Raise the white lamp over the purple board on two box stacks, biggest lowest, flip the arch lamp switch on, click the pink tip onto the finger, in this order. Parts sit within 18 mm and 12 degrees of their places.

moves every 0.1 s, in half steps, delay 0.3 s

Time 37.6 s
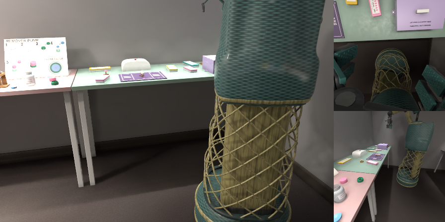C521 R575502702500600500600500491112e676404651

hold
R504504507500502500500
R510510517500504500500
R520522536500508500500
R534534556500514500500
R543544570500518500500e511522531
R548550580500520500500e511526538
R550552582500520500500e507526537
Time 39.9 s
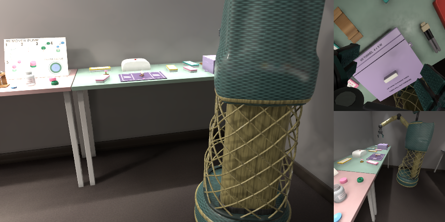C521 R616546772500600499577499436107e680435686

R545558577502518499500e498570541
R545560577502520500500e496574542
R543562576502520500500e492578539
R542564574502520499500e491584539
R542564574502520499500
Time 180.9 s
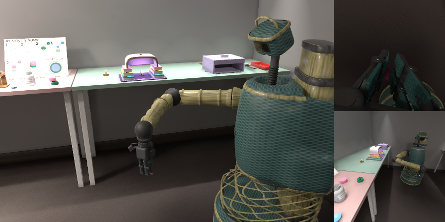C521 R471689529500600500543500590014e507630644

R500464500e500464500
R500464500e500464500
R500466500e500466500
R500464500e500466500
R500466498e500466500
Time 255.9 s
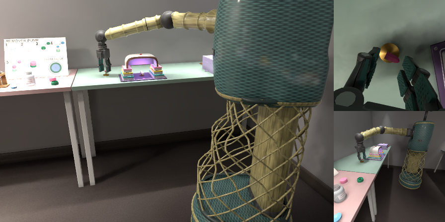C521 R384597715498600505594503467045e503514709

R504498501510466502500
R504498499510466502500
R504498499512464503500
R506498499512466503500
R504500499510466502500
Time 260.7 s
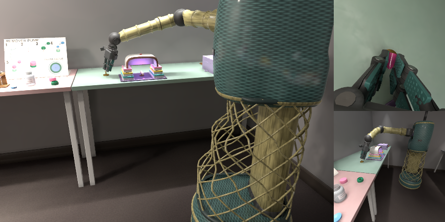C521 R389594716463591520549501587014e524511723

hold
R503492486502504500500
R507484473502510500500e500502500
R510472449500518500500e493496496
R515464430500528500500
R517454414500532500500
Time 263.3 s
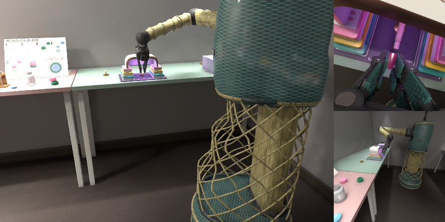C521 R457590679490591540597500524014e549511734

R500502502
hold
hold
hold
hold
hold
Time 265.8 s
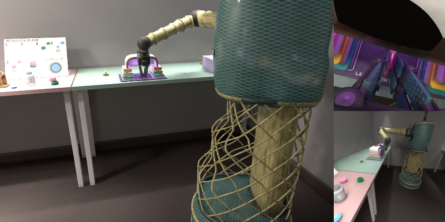C521 R457599687490591540597500524014e553513735

R500500498
hold
hold
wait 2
R500498500502500500507
hold
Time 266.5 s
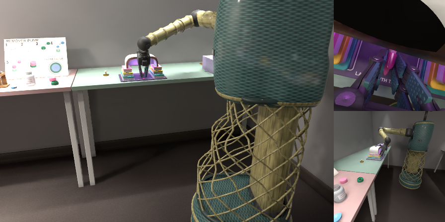C521 R457599687490591540597500524019e553513735

R500498498500500500500
hold
R500498498502500500500
R500492498506500501500
R500484498512500503500e492504498
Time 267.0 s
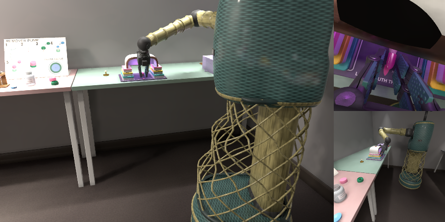C521 R457599687490591541597500524026e553513735

R500474500519500505500
R499468504527500507500
R498464510531500508500
R494468515531500508488
R493474519529500507500
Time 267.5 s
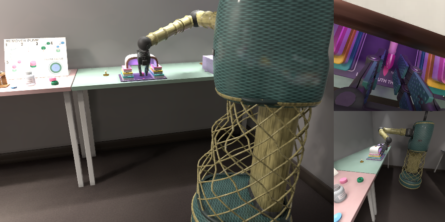C521 R457596687487587548597500524026e551513735

R495484519526500504478
R497492514518500502500
R496498507510500502500
hold
hold
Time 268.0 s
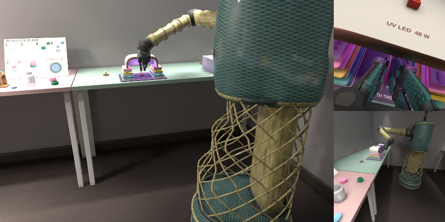C521 R456588692482570570597500524002e546511733

hold
R502506499
R502514499498500500500
R500516500
R500516500
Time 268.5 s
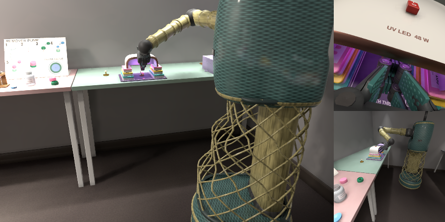C521 R455588693482566572597500524000e545511733

R500514500
R500512500
R501516502
R501518502
hold
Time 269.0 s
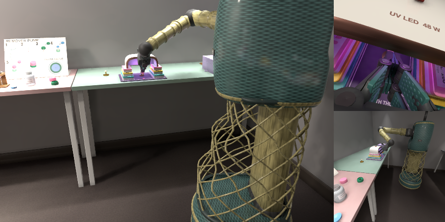C521 R455592693482567572597500524000e544512732

hold
R501512502
R501506502
R502496500
R502488499
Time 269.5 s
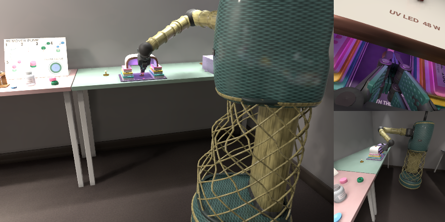C521 R455592693481567572597501524000e544512732

R500480498
R500480498
R500488498
hold
hold
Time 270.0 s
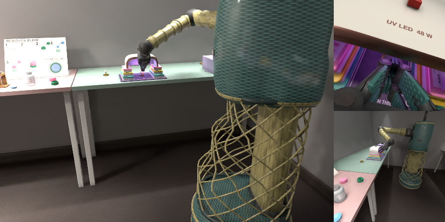C521 R455589693482567572597500524000e545511733

R498510500e496508499
R498518500e491510496
R498520501e491506496
R500518502e495508497
R500514502
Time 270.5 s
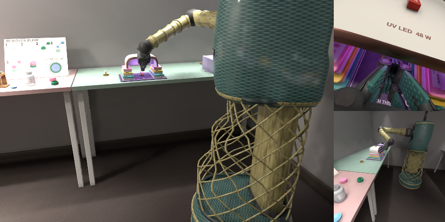C521 R455590693482567572597500524000e545512733

R501520502500500500500
R501526504
R501528504
R501530504
R501528504
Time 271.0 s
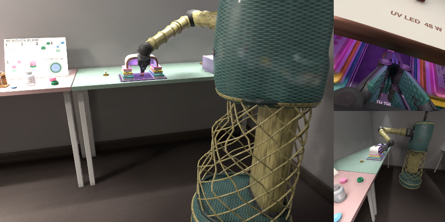C521 R455592693481566573597501524000e544513732

R501522504
R501512502
R502502500
R502490499
R502480499
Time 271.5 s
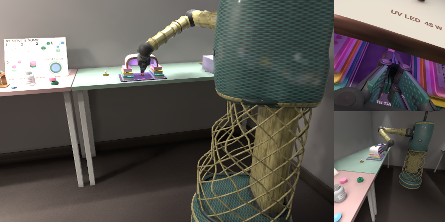C521 R455592693481566573597501524000e544513732

R500476498
R500484498
hold
hold
hold
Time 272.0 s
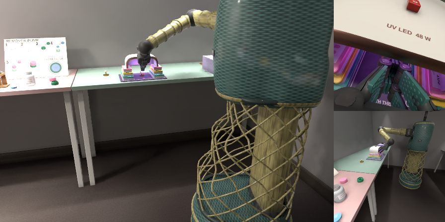C521 R455589693482567572597500524000e545512733

hold
R501500496496500499500
R499504494492502498510
R502506490486502497500
R504510484479500495517
R505512481473500493500
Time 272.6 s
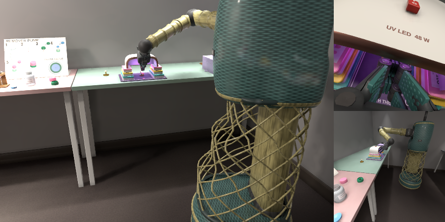C521 R455589693482568571597500524000e546512733

R505512481469500492500
R505514481469500492500
R504516483473500493509
R502522490481500495500
R501530496490500498500
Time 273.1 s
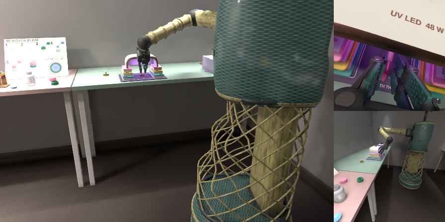C521 R456592688487584553597500524017e550512734

R502526500
R502516500
R500508498
R500502498
hold
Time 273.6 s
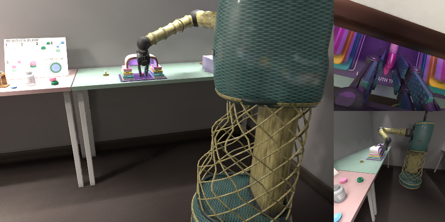C521 R456598687490590543597499524026e552513735

R500498500500500500488
hold
R500500498
hold
hold
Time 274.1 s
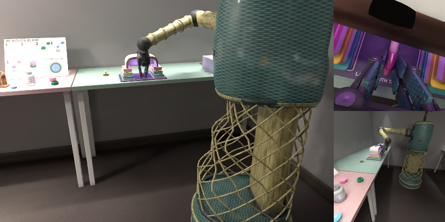C521 R457599687490590543597499524014e552513735

R500498498
R500496498
hold
hold
R500496498500500500511
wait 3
R501496494
R504486484
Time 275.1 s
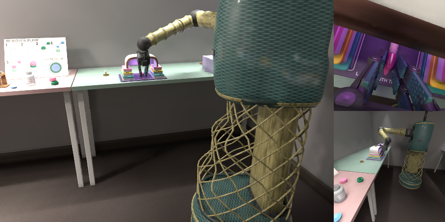C521 R457598687490590543597500524026e552513735

R506470466500500500506
R511452447
R516438434500500500523e477486492
R518430426e473486491
R518430426500500500521
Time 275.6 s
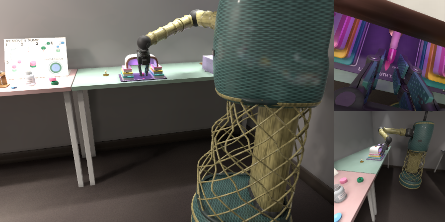C521 R457595683490590543597500524026e551512734

R515434430
R512444441500500500509
R508462461
R505480479
hold
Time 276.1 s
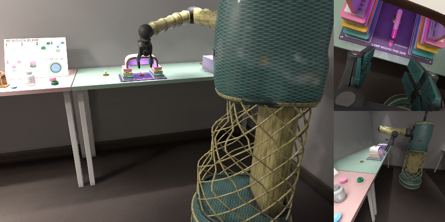C521 R462577664489590543597500524064e543507732

hold
hold
hold
hold
hold
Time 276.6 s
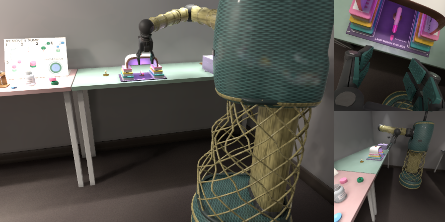C521 R464572659489590543597500524069e540504730

hold
hold
hold
hold
hold
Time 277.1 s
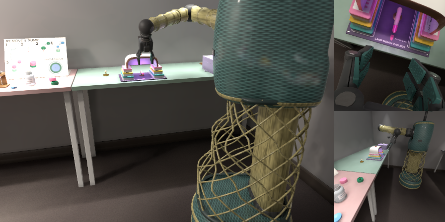C521 R464572659489590543597500524069e540504730

hold
